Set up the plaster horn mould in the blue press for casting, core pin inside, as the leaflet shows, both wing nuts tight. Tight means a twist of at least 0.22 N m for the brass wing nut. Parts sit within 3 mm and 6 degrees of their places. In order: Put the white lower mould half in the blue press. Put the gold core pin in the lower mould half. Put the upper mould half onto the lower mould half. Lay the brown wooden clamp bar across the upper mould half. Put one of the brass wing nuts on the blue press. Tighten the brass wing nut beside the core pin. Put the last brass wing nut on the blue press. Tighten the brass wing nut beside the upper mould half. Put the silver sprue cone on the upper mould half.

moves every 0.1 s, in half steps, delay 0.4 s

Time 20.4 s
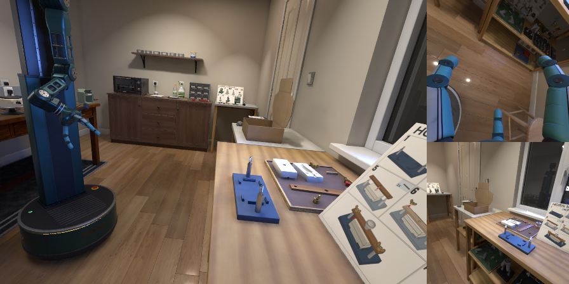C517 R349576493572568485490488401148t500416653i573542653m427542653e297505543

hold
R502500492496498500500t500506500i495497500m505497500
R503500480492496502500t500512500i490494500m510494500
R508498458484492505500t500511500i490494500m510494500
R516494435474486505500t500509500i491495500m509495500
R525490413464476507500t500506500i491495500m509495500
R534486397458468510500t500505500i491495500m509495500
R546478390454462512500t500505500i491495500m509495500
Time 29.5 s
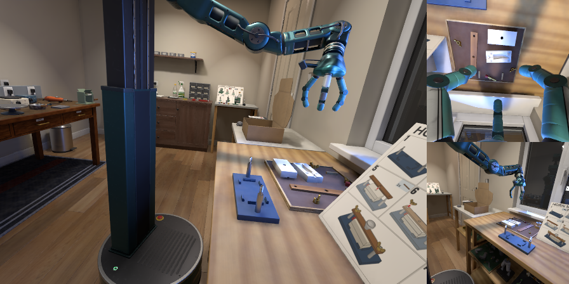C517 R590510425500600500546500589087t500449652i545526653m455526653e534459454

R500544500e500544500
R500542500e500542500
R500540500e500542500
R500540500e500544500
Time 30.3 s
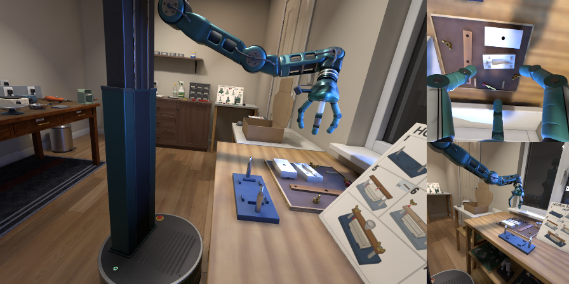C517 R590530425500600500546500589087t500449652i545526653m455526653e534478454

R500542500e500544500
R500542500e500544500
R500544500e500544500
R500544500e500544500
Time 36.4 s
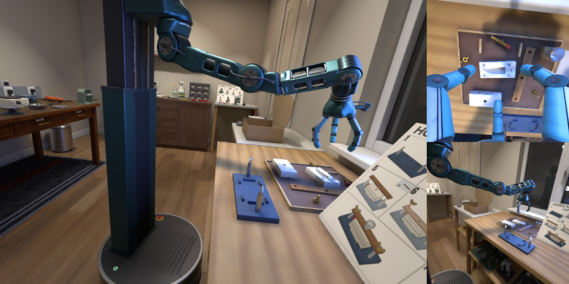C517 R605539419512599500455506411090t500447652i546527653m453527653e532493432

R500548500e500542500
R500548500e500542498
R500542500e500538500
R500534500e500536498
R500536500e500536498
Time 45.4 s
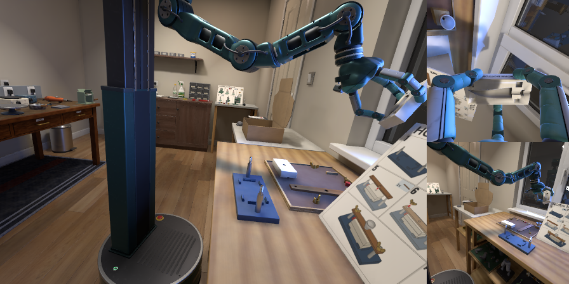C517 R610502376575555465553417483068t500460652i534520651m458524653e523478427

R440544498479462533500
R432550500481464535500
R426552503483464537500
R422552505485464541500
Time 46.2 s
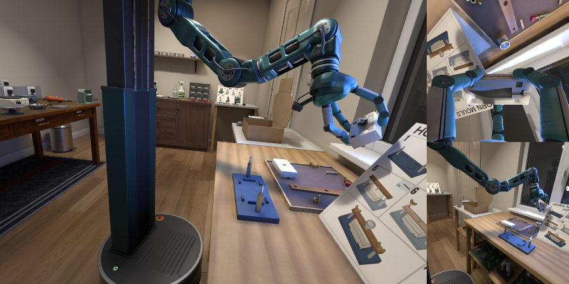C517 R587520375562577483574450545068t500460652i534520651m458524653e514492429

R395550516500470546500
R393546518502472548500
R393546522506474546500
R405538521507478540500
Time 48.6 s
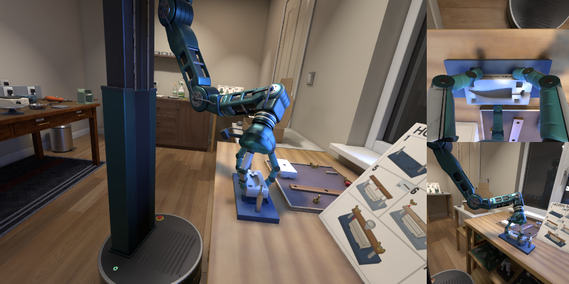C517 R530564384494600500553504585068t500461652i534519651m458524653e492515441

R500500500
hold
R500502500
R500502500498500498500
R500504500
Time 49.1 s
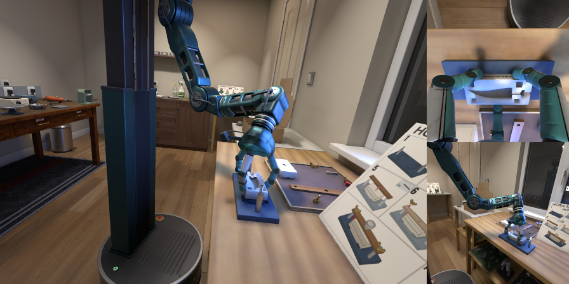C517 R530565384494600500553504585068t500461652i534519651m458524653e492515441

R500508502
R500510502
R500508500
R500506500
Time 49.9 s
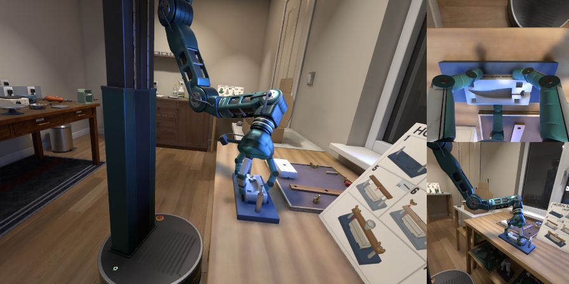C517 R530567384494600499553504585068t500461651i533519651m458524653e492515441

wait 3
R502504502500502500500i496498499
R504506502498504498500t500502500i497498500m513493498
Rm512493498
R502506504t500501499
R500508502i498499500
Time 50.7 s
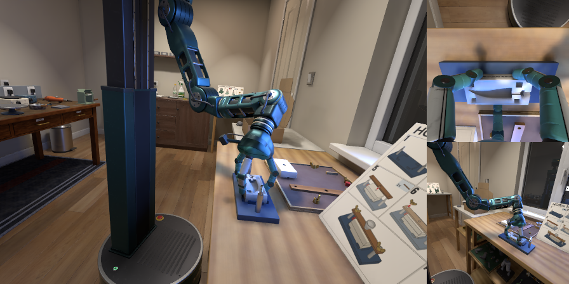C517 R530567384494600499553504585068t500461652i533519651m458524653e492515441

Rm511493498
Rt500503500i496498500m514492498
R500508500t500507499i492495499m518489496
Rt500508499i490494499m520488496
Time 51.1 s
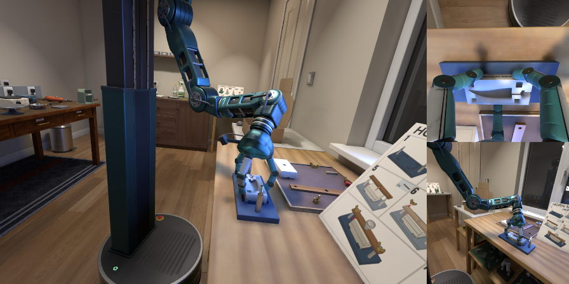C517 R530567384495600498554505584068t500461652i533519651m458524653e492515442

R502508500i491494499m519489496
R504508500t500505499i493495499m518489496
R506510500t500503499i495497499m516491497
R504510502t500502500i496498500m514492498
Rt500501500i497498500m513492498
Ri498499500
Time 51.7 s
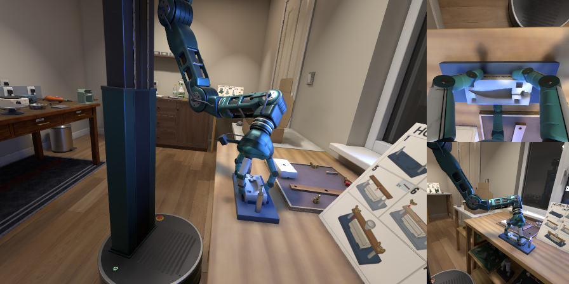C517 R530567384495600498554505584066t500462651i533519651m458524653e492515442

Rm513492498
hold
hold
R502504502500502498500
R502502502498502496500
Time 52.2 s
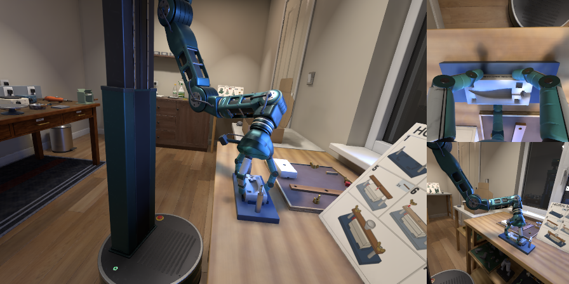C517 R530567384495600497554505584067t500462651i533519651m458524653e492515442

R504504502
R506506504i497498501
R504506504t500503499i496498500m514491497
R502508504m515491497
hold
R500508502t500502500i497499501m514491497
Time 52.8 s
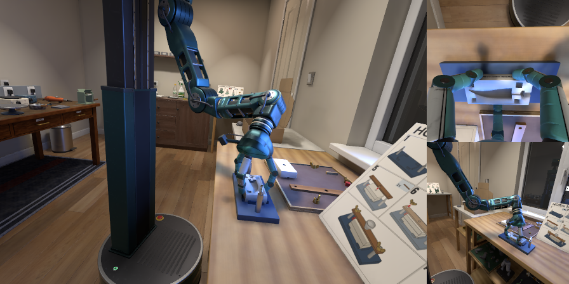C517 R530567384496600497554505584067t500461652i533519650m458524653e491516442

Rt500503500i496498501m515491497
R500508500m516490497
Rm515491497
R502510500t500502499i497499500m514491497
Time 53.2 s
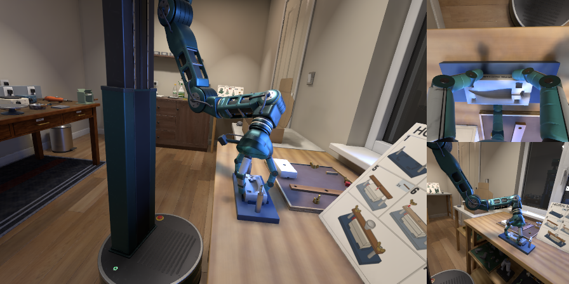C517 R530567384496600497554505584067t500461651i533519650m458524653e491516442

R504510500t500501500i497499501m513492498
R506510500i498500501
R504510502i497499501m513492497
Rt500502500i497499501
R502510502i497499501
hold
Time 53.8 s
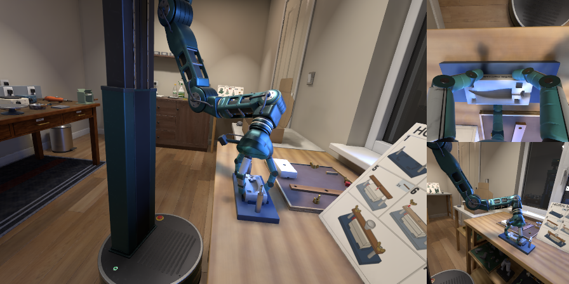C517 R530567384496600497554505584067t500461651i533519650m458524653e491516442

Rt500501500i498500501m513492498
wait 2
R502506502
R502502502i498500501m512492498
R504504504i499500501m512492498
R506506504i499501501m512492498
Ri499501501m512492498
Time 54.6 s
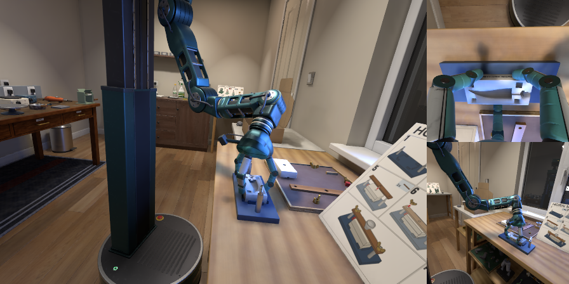C517 R530567384496600497554505584067t500461652i533519651m458524653e491516442

R502508506i499501501m512492498
R500508504t500501500i499501501m512492498
R498508504i499501501m512492498
R498508502i499501501m512492498
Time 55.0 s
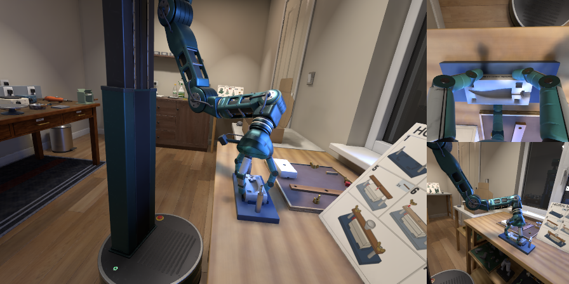C517 R530567384495600497554505584067t500461652i533519651m458525653e491516442

R498510500i499501502m512492498
R500510500i500501502m512492498
R502510500i499501502m512492498
R504510500i499501501m512492498
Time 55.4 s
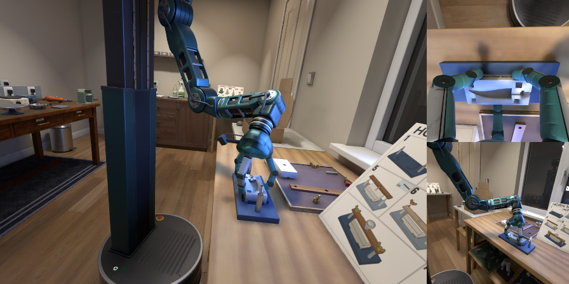C517 R530567384496600497554505584067t500461652i532519651m457525653e491516442

R506512502498502498500i499501501m512492498
Ri499501501m512492498
R502510502i499501501m512492498
Ri499501501m512492497
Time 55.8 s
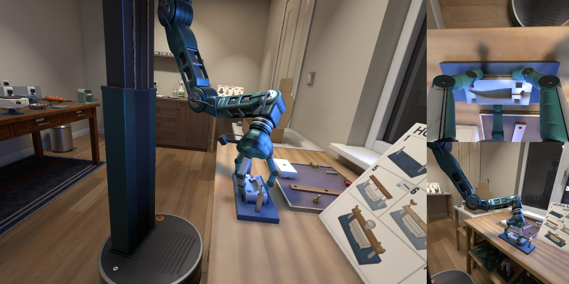C517 R530567384496600497554505584067t500461652i533519651m457525653e491516442

Ri499501501m512492497
Ri499501501m512492497
R502510502i499501502m512492498
Ri499501502m512491498
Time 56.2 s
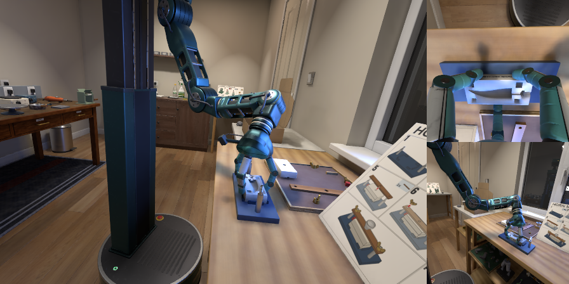C517 R530567384496600497554505584067t500461652i533519651m457525653e491516442

R502506502i499501502m512491498
R502504502t500502499i499501501m512491497
R506504502i499501501m512491498
R506506504t500501500i500501501m511492498
R506508506t500501500i499501501m512491498
R502508506t500502500i498500501m513491498
R500508504i498500501m513491497
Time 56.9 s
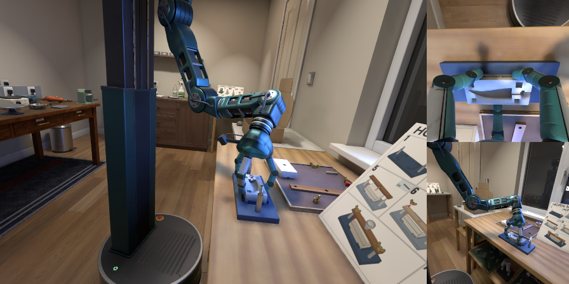C517 R530567384496600497554505584067t500461652i533519651m457525653e491516442

R498508504i499501501m513491497
R498508502i499501501m513491497
R498510500i500501502m512491498
R500510498t500501500i501502502m511492498
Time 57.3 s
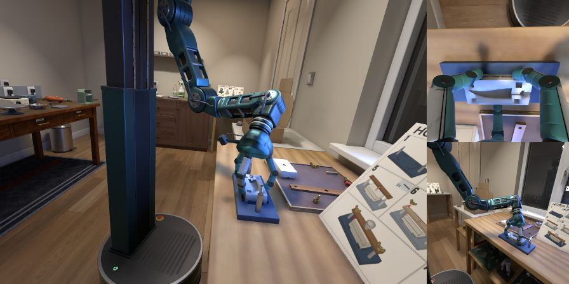C517 R530567384496600497554505584067t500461652i532519651m457525653e491516442

R502510498i500501502m511492498
R506510500i500501502m511492498
Ri500501501m511492498
Rt499500500i500501501m511492498
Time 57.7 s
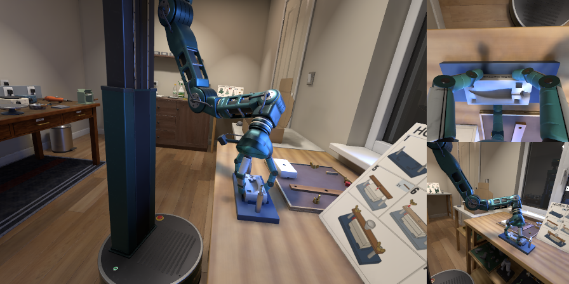C517 R530567384496600497555505584067t500461652i532519650m457525653e491516442

R502510502i500501501m511492498
hold
R502510502t500501500i499501502m512492498
Ri499501502m512491498
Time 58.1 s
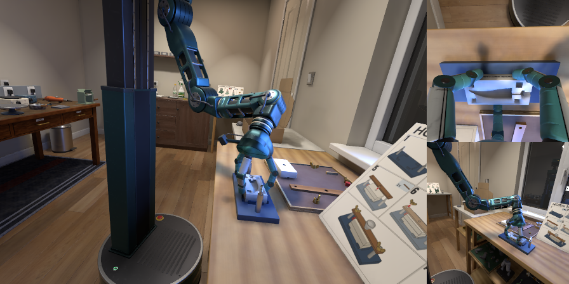C517 R530567384496600497555505584067t500461652i533519651m457525653e491516442

Ri499501501m513491497
Ri499501501m512491497
R502506502i500501502m512492498
R502504502500502498500i500501502m512492498
R506504502i500501501m512492498
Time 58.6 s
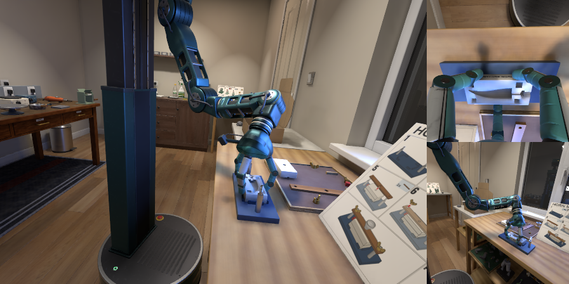C517 R530567384496600497554505584067t500461652i533519651m458525653e491516442

R508506504i501502501m511492498
R506508506t500500499i501502501m510493498
R502508506i501501501m511493498
R498508506t500501500i500501501m511492498
R496508504t500504500i496499501m516489497
R496508502t500506499i493498500m518487496
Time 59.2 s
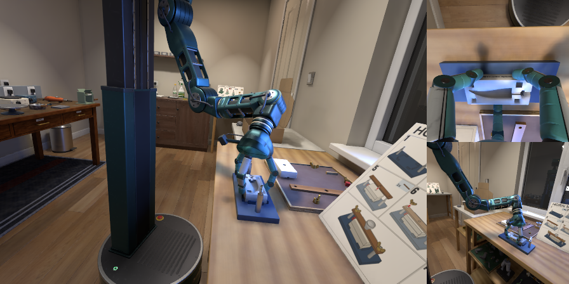C517 R530567384496600497554505584067t500461652i533519651m458525653e491516442

R496508500t500503499i498500501m514490497
R500510498i499501501m513490497
R504510498t500501500i500501501m513491498
R506510498i500501501m512491498
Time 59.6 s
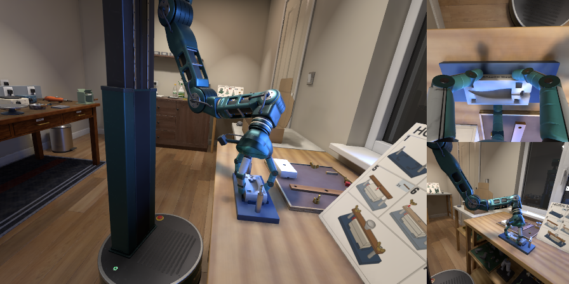C517 R530567384496600497554505584067t500461651i532519650m457525653e491516442

R508510500i499501501m512491497
R506510502i499501501m512491498
R502510502t500501500i499501502m512491498
Ri499501502m512491498
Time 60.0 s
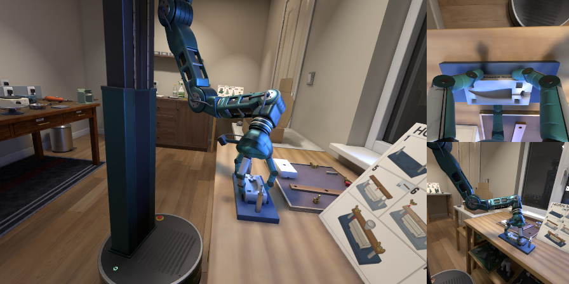C517 R530567384496600497555504584067t500462651i533519650m458525653e491516442

R502510502i499501502m512491498
Ri499501502m512491498
Ri500502501m512492498
Rt499500500i500502501m512492498
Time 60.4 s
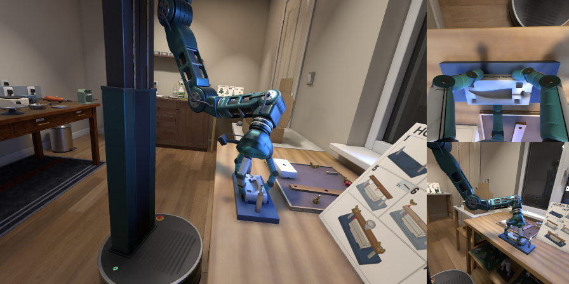C517 R530567384496600497554505584067t500462651i533519650m458525653e491516442

R502506502i500502501m512492498
R502502502500502498500i500502501m512492498
R506504502t500501500i499501502m512491498
R508506504i498501501m513491497
R506508506t500502500i498501501m513491498
R502508506i498501501m513491498
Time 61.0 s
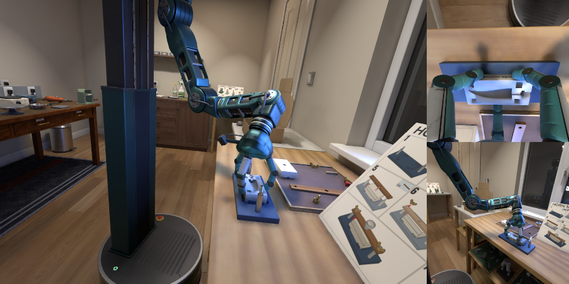C517 R530567384496600497554505584067t500461651i533519651m457525653e491516442

R498508506i499501501m513491498
R496508504i499502501m513491497
R496510502t500501499i500502501m512491497
R496510500t500501500i500502502m512491498
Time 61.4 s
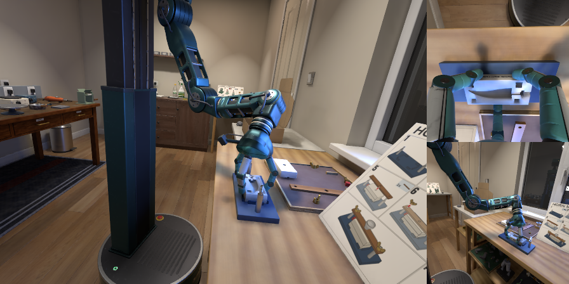C517 R530567384496600497554504584067t500461652i533519651m458524653e491516442

R498510498i500502502m512492498
R502510498t500502500i498501501m514491497
R506510498i498501501m513491497
R508512500t500501500i499501501m513491498
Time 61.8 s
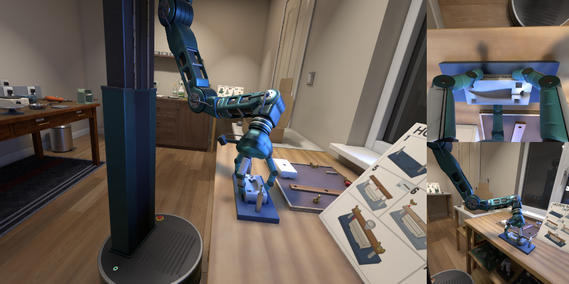C517 R530567384497600497555504584067t500461651i532519651m457525653e491516442

R506510502i499502501m512491498
R502510502i499502501m512492498
Rt499500500i499502501m512492498
Ri499502501m512492498
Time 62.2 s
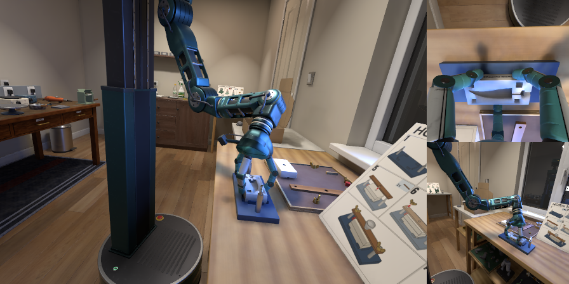C517 R530567384496600498555504584067t500462651i533519651m458524653e491516442

Ri499502501m512492498
Ri499502501m512492498
R502510502i499501501m513491498
R502506502t500501500i498501501m513491497
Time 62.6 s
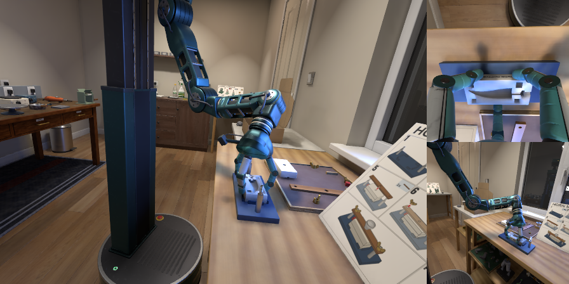C517 R530567384496600497555504584067t500462651i533519651m458525653e491516442

R502502502i498501501m513491497
R506504502i498501501m513491497
R508506504500502498500i498501501m513491498
R506506506i498502501m513491498
R502508506i499502501m512492498
R498508506i499502501m513492498
R494508504i499502501m513491498
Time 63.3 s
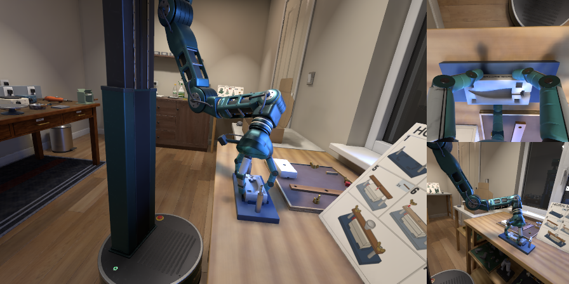C517 R530567384496600498555504584067t500461651i533519651m458524653e491516442

R494510502i499502501m513491497
R496510498i499502501m513491497
R498510498i499502501m513491497
R502510498i499502501m513491497
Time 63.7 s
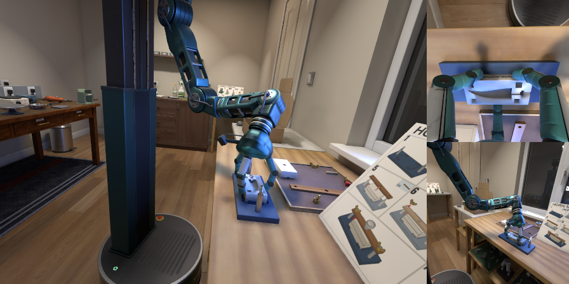C517 R530567384497600497554504584067t500461651i532519651m457525653e491516442

R506510498i499502501m513491497
R510510500i499502501m513491497
R506510502i498502501
R502510502500502498500i498501501m513491498
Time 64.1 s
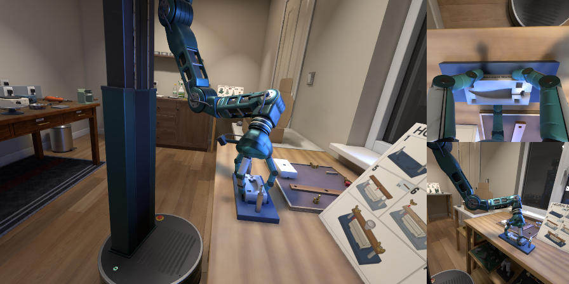C517 R530567384497600498555504584067t500462651i533519651m457525653e491516442

Ri498501501m513491498
Ri498502501m513491497
Ri498502501m513491497
Ri498502501m513491497
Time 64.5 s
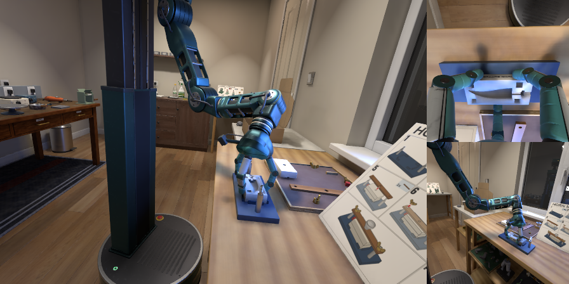C517 R530567384496600498555504584067t500462651i533519651m458524652e491516442

R502512502i498501501m510493498
R502508502i499500500m503498500
R502504502t500499500i501500500m499500500
R502502502t500498500
R502498502t500497500i502501500m499501500
R502486502t500497500i503502500m499501500
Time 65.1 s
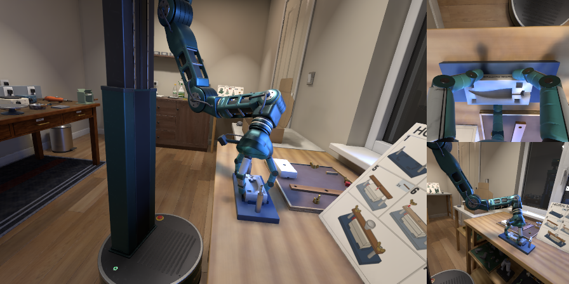C517 R530567384496600498555504584067t500462651i533519651m458524652e491516442

R502476502t500492501i508505501m496503500
R502470500t500488501i513508502m493504500
R502472500i513508502m495503500
R500482500i506504501m499501500
